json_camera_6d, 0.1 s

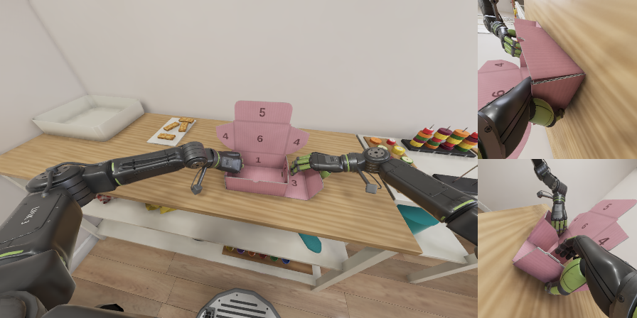R 239 66 603, -44 50 74, -87 -45 -22, 66, tips 14 5 124, 21 86 125, 4 86 125, -12 87 122, -27 88 110. L -29 33 658, 0 6 100, -98 -17 1, 7, tips 15 -36 123, 21 -58 125, 4 -58 125, -13 -55 122, -28 -57 109. Base. Head 8 43. Camera 495, 0 -73 -68
{"right": {"position": [0.239, 0.066, 0.603], "rotation": [-0.223, 0.739, -0.636, -0.868, -0.447, -0.216], "gripper": 0.066, "thumb": [0.014, 0.005, 0.124], "index": [0.021, 0.086, 0.125], "middle": [0.004, 0.086, 0.125], "ring": [-0.012, 0.087, 0.122], "little": [-0.027, 0.088, 0.110]}, "left": {"position": [-0.029, 0.033, 0.658], "rotation": [-0.175, 0.983, -0.055, -0.985, -0.174, 0.014], "gripper": 0.007, "thumb": [0.015, -0.036, 0.123], "index": [0.021, -0.058, 0.125], "middle": [0.004, -0.058, 0.125], "ring": [-0.013, -0.055, 0.122], "little": [-0.028, -0.057, 0.109]}, "base": [0.000, 0.000, 0.000], "head": [0.138, 0.750]}

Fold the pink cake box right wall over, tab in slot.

{"right": {"position": [0.231, 0.058, 0.598], "rotation": [-0.219, 0.742, -0.633, -0.862, -0.452, -0.231], "gripper": 0.054, "thumb": [0.015, 0.008, 0.125], "index": [0.021, 0.086, 0.125], "middle": [0.004, 0.086, 0.125], "ring": [-0.012, 0.087, 0.122], "little": [-0.028, 0.091, 0.108]}, "left": {"position": [-0.033, 0.043, 0.667], "rotation": [-0.176, 0.984, -0.015, -0.984, -0.176, 0.013], "gripper": 0.000, "thumb": [0.016, -0.043, 0.121], "index": [0.020, -0.055, 0.123], "middle": [0.004, -0.056, 0.124], "ring": [-0.013, -0.053, 0.121], "little": [-0.028, -0.057, 0.109]}, "base": [0.000, 0.000, 0.000], "head": [0.137, 0.750]}
